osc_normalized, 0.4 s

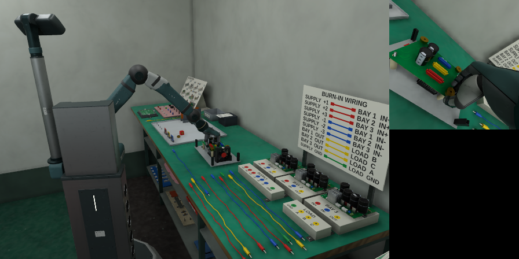R 183 -593 880, 0 0 -100, 18 -98 0, 19, tips 16 23 124, 15 71 125, 6 44 74. Base. Camera -1343 -415 1527, 94 -5 -33, -6 -100 -3

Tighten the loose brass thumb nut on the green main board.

[0.098, -0.150, 0.000, 0.001, 0.004, 0.030, 0.61, 0.000, 0.000, 0.000, 0.000, 0.000, 0.000, 0.000, 0.000, 0.000, 0.000, 0.000, 0.000]
